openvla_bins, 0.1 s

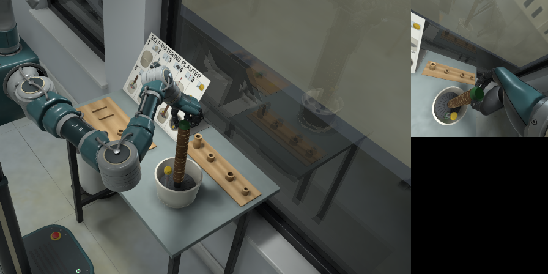R -66 -45 1456, -12 72 68, 95 -12 29, 32, tips 16 22 124, 24 68 125, 6 69 125, -10 42 56, -22 42 51. Base. Camera 1313, 12 -73 -68

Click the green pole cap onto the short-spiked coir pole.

129 127 127 128 128 128 44 128 128 128 128 128 128 128 128 128 128 128 128 128 128 128 128 128 128
